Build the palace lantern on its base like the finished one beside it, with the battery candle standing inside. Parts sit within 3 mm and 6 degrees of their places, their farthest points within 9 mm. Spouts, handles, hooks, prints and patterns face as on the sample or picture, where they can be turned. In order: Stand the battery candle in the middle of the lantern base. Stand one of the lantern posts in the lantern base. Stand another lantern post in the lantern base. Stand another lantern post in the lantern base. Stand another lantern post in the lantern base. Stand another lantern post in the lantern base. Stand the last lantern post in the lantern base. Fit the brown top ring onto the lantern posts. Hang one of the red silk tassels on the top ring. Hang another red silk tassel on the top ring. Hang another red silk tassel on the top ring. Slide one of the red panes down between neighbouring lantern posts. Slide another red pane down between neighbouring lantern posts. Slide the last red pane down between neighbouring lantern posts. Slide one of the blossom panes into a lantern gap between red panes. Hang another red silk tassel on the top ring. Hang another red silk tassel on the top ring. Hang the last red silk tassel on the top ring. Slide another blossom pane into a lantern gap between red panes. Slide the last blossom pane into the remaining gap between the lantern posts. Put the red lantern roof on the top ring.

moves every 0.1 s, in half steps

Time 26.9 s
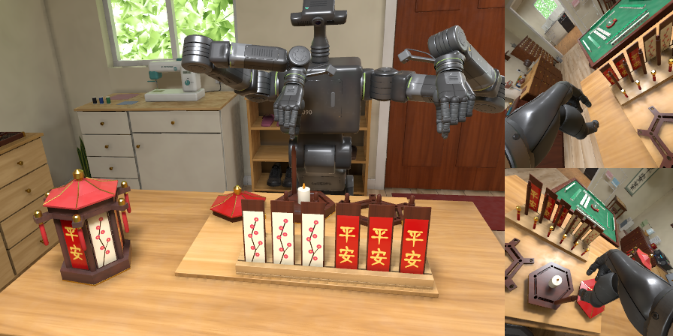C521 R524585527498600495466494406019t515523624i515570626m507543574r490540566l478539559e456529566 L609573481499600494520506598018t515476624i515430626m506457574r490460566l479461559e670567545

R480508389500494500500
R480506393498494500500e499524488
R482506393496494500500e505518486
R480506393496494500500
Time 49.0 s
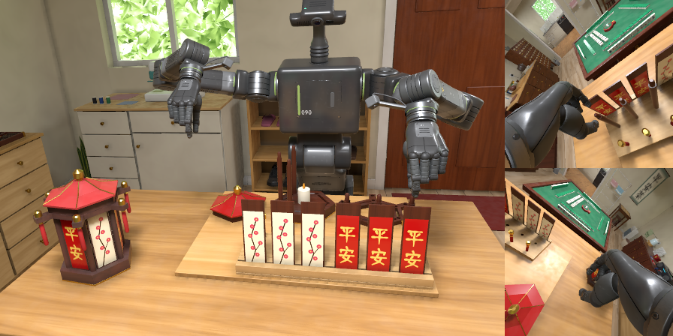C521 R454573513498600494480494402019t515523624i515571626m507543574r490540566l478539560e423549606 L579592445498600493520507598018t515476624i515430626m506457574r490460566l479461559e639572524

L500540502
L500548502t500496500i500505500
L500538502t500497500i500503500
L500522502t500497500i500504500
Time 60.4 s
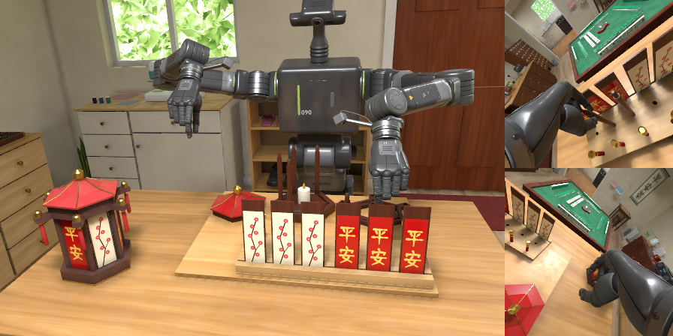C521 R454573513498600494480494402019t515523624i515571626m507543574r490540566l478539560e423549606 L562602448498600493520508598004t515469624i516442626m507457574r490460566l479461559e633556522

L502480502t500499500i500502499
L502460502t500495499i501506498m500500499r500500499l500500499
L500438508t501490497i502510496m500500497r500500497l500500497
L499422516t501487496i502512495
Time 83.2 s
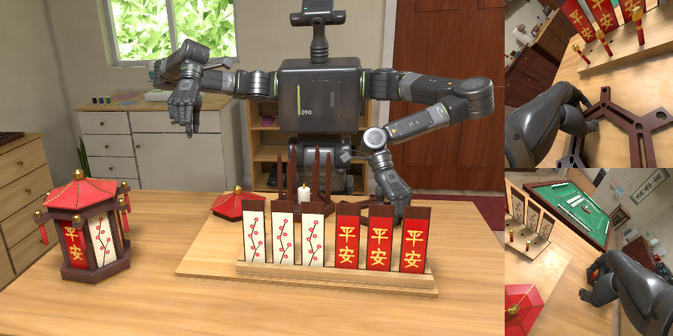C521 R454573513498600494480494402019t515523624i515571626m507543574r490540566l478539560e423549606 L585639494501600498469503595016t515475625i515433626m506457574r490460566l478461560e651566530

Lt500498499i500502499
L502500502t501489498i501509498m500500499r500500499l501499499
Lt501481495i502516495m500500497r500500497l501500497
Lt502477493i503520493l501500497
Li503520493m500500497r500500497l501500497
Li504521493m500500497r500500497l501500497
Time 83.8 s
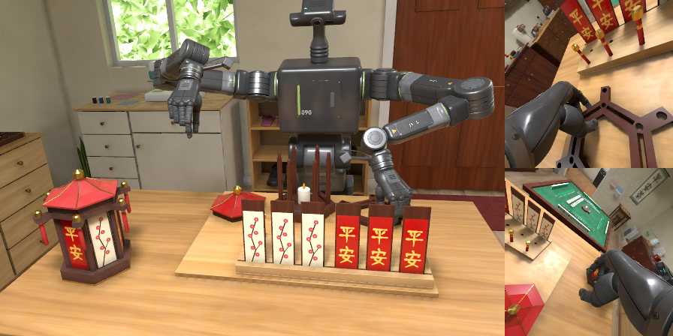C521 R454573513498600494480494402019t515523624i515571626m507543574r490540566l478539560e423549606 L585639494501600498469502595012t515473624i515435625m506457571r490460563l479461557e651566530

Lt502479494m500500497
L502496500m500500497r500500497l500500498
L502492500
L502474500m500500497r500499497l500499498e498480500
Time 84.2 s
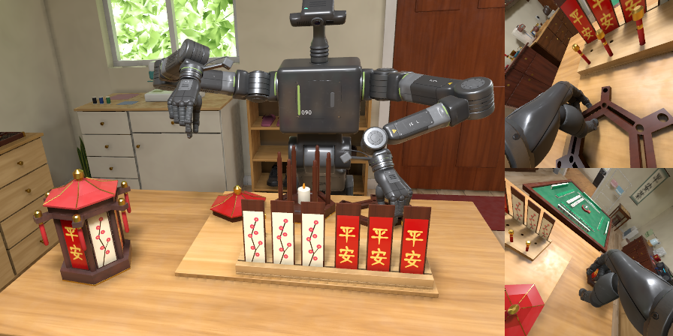C521 R455573513498600494480494402019t515523624i515571626m507543574r490540566l478539560e423549606 L585639493501600498469502595012t515473624i517435625m506457567r490460560l479461554e651566530

L502454502
L506424502i502520493m500500497r500499498l500499498
L510400501
L512384499
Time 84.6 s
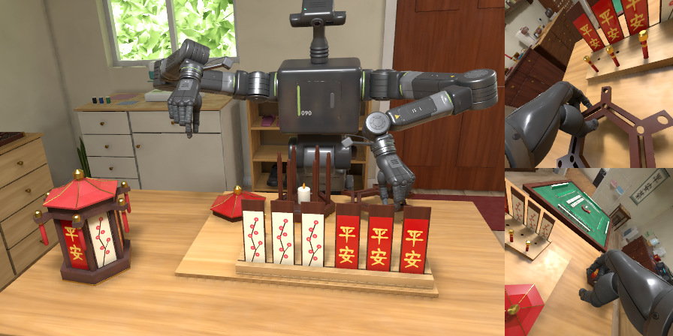C521 R455573513498600494480494402019t515523624i515571626m507543574r490540566l478539560e423549606 L586625493500600497469503595013t515473624i516435625m506457564r490459557l479460552e654559532

L508382500t502478493m500498499r500499499l500499499e515442519
L504382500
L500382502
L492384504500502500500t503478493r499498499
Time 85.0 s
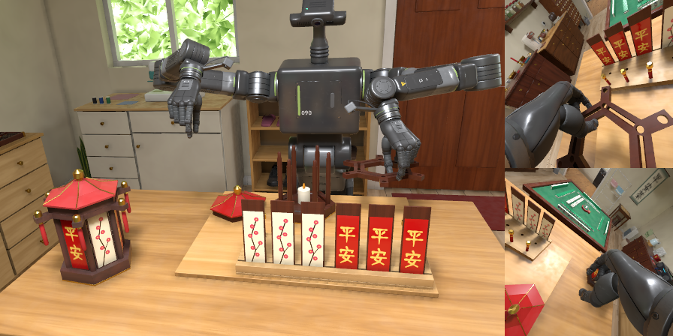C521 R455573513498600494480494402019t515523624i515571626m507543574r490540566l478539560e423549606 L587601493500600497469503595013t515473624i516435625m506455563r490458556l478459551e656548535

L478390507500506500500e482448505
L445416513502514500500
L415448518504522500500
L393478522504526498500
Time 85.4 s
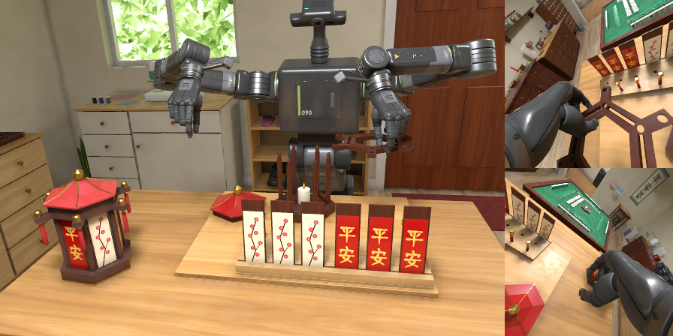C521 R455573513498600494480494402019t515523624i515571626m507543574r490540566l478539560e423549606 L576584495500600498478502598013t515473624i516435625m506455563r490457556l478459551e649539534

L389492522504528500500e420482468
L387498524504528500500e417484472
L389498524504528502500e417488476
L391498524504530502500e415494479
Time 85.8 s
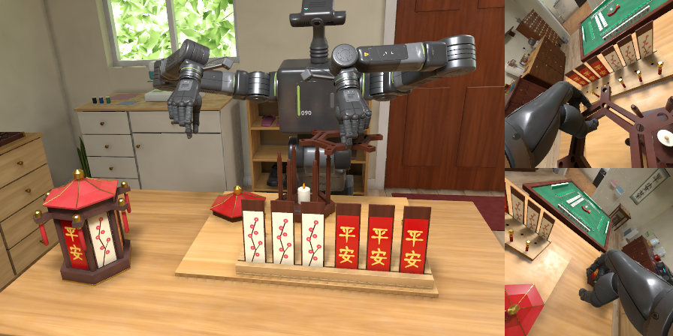C521 R454574513498600494480494402019t515523624i515571626m507543574r490540566l478539560e423549606 L553584500501600501497499600013t516473624i516435625m506455563r490457556l478459551e632536528

L391496524502530502500e413496483
L395504522502528500500e417502486
L407508519502524502500e424504490
L439522513502516502500
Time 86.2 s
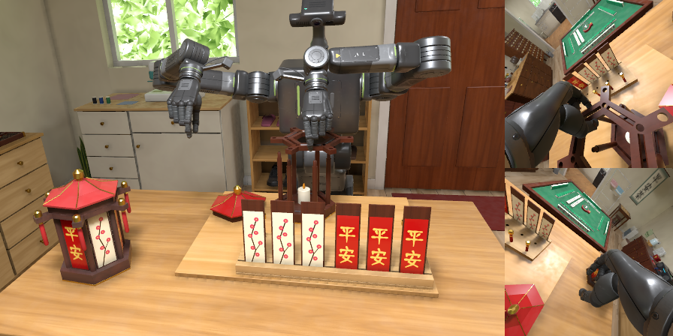C521 R454573513498600494480494402019t515523624i515571626m507543574r490540566l478539560e423549606 L531585504501600503517497598013t516473624i516435625m506455563r490457556l478459551e615536525

L474530509502508502500
L496522504
hold
hold
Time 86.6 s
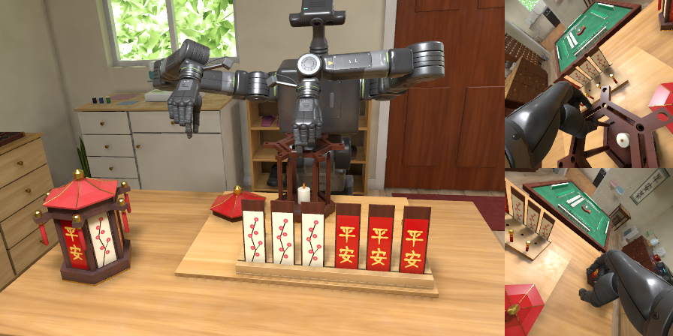C521 R455573513498600494480494402019t515523624i515571626m507543574r490540566l478539560e423549606 L527589505501600503521497598013t516473624i516435625m506455563r490457556l478459551e612538524

hold
L502506500498500500500
L504512500496500500500
L504516500496500500500
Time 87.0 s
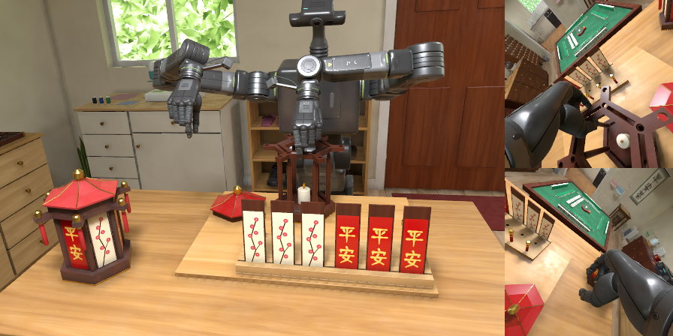C521 R454573513498600494480494402019t515523624i515571626m507543574r490540566l478539560e423549606 L527591505501600502521498598013t516473624i516435625m506455563r490457556l478459551e612539523

L504512502
L502510502
L502510502
L502510502
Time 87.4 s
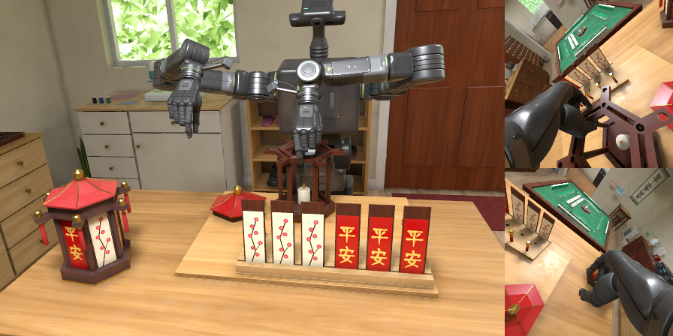C521 R454573513498600494480494402019t515523624i515571626m507543574r490540566l478539560e423549606 L527594505501600501521499598013t516473624i516435625m506455563r490457556l478459551e612540523

L502510502
hold
hold
hold
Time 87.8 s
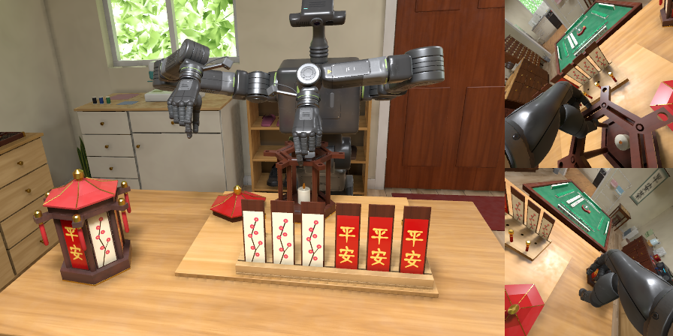C521 R454574513498600494480494402019t515523624i515571626m507543574r490540566l478539560e423549606 L527595505501600501521499598013t516473624i516435625m506455563r490457556l478459551e611541523

L502500502t502483495i502515495
Lt500494499i500505499
Lt500501500i500499500
Lt500501500i500499500
L504496500t500502500i500499500
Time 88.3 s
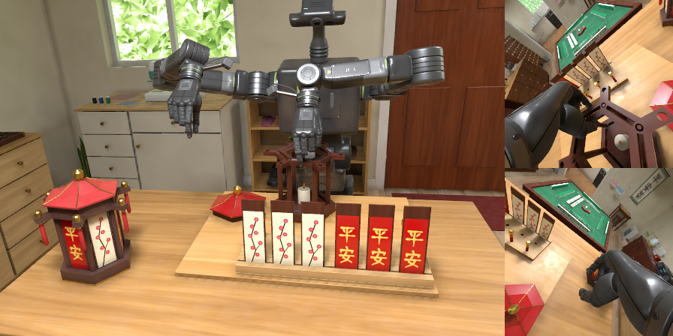C521 R454573513498600494480494402019t515523624i515571626m507543574r490540566l478539560e423549606 L527595505501600501521499598016t515475624i516433625m506455563r490457556l478459551e611541523

L504494500t500502500i500498500
L504488500t500505500i500495500m500501502r500501501l500501501
L502484502t500510500i500489500m500501505r500501502
L502480502t500514500i500485500m500500506r500502506l500501504
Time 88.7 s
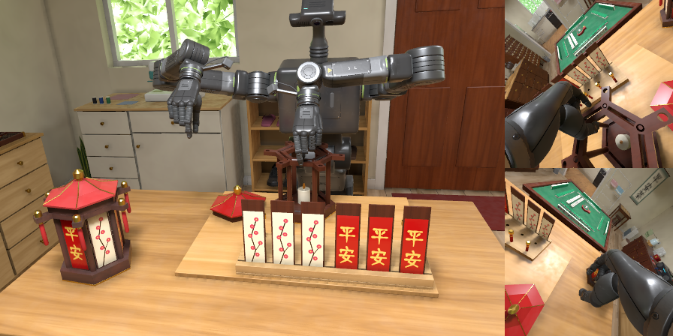C521 R454573513498600494480494402019t515523624i515571626m507543574r490540566l478539560e423549606 L527594505501600501521499598024t515481625i516427625m506456565r490458557l478459551e612541523

L502480504t500516500i500483500m500500506r500501504
L505478512t500517500i500483500m500500505r501503504l501501506
L507482520498500500500t500515500i500485500m500501505r500501505
L508488530l501501504
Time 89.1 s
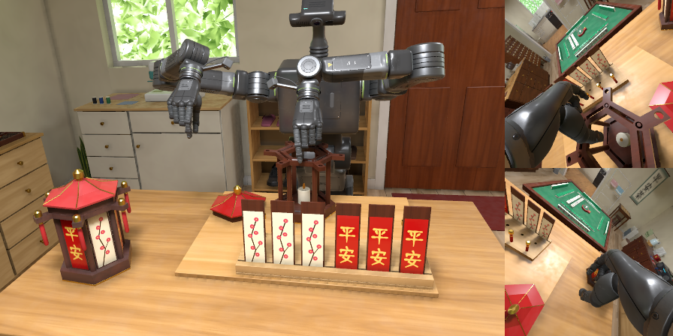C521 R454573513498600494480494402019t515523624i515571626m507543574r490540566l478539560e423549606 L528590507501600501521499598056t515502625i515405626m506456572r490461563l478461558e612539524

L508494536r500499503
L510496539e502484506
L510496539498500502500e502484506
L510496537
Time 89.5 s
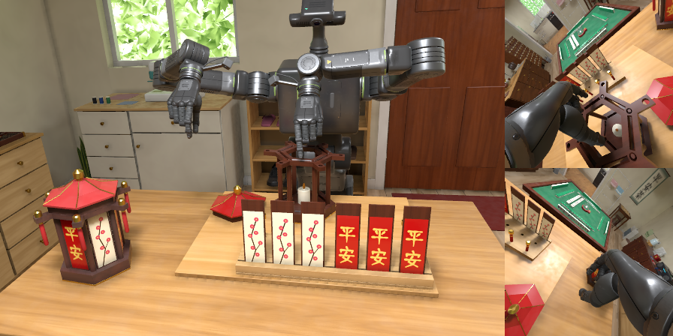C521 R454573513498600494480494402019t515523624i515571626m507543574r490540566l478539560e423549606 L529589514501600499521500598062t515506625i515401626m506456574r490460566l479461559e612536525

L508498530
L507502524
L505504520
L503506514
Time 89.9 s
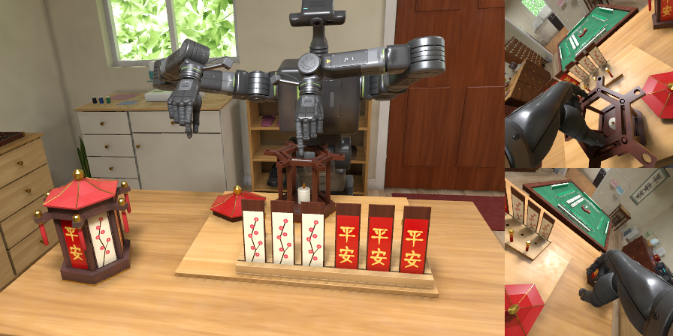C521 R454573513498600494480494402019t515523624i515571626m507543574r490540566l478539560e423549606 L530590519500600499521501598062t515506625i516401626m506456574r490460566l479461559e612536525

L504508506
L502512502
L502514502
L502516502
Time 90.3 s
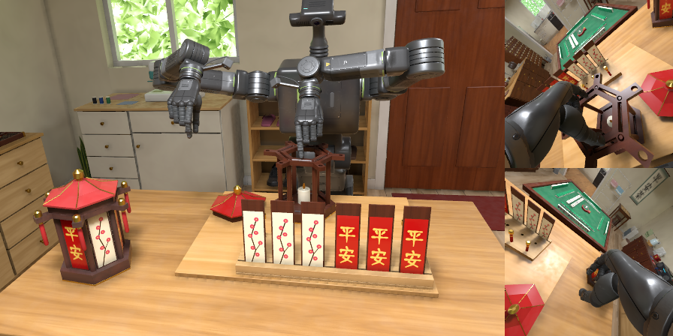C521 R454573513498600494480494402019t515523624i515571626m507543574r490540566l478539560e423549606 L530593520500600499521501598062t515506625i516401626m506456574r490460566l479461559e612537524

L504514500
L504516502i499500500
L504520502t500499500
hold
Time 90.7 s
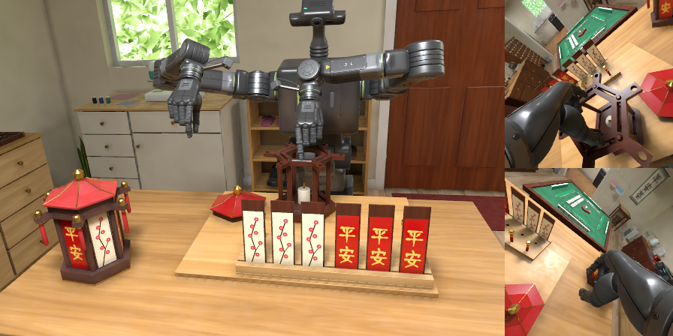C521 R454573513498600494480494402019t515523624i515571626m507543574r490540566l478539560e423549606 L530594520500600499521502598063t514506624i515400625m506456574r490460566l479461559e612538524

Li500501500
L504512500500500500500t501498500
hold
Lt502500501i501499500
